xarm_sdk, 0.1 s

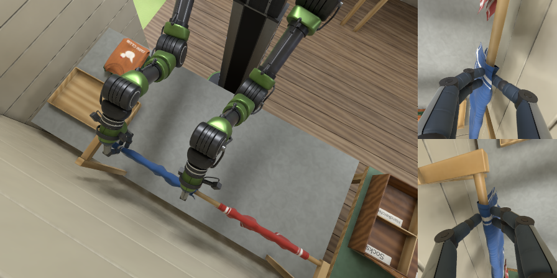R 803 -105 431, 24 1 -97, -97 4 -24, 14, tips 0 -18 145, 12 13 148, -12 14 148. L 798 165 435, 24 1 -97, 96 11 24, 10, tips 0 13 145, 12 -12 147, -12 -15 147. Base. Camera 797 199 1157, -23 -8 -97, -51 86 5
right.set_servo_cartesian([803.1, -105.3, 431.4, -166.3, 1.1, -92.3])
right.set_gripper_position(95)
right.move_thumb(0.0, -17.9, 145.4)
right.move_index(11.5, 12.8, 148.0)
right.move_middle(-11.5, 14.0, 148.0)
left.set_servo_cartesian([798.1, 165.3, 434.8, 165.9, 1.2, 96.2])
left.set_gripper_position(65)
left.move_thumb(0.0, 13.0, 144.5)
left.move_index(11.5, -12.5, 146.8)
left.move_middle(-11.5, -15.0, 147.4)
base.move(0.0, 0.0, 0.0)

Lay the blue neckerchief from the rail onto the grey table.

right.set_servo_cartesian([802.1, -105.7, 436.3, -166.1, 1.1, -92.3])
right.set_gripper_position(0)
right.move_thumb(0.0, -5.7, 141.0)
right.move_index(11.5, 0.7, 143.1)
right.move_middle(-11.5, 0.7, 142.9)
left.set_servo_cartesian([797.0, 164.8, 435.9, 166.0, 1.2, 96.3])
left.set_gripper_position(0)
left.move_thumb(0.0, 5.9, 142.0)
left.move_index(11.5, -4.9, 144.1)
left.move_middle(-11.5, -6.3, 144.2)
base.move(-0.1, 0.0, 0.0)
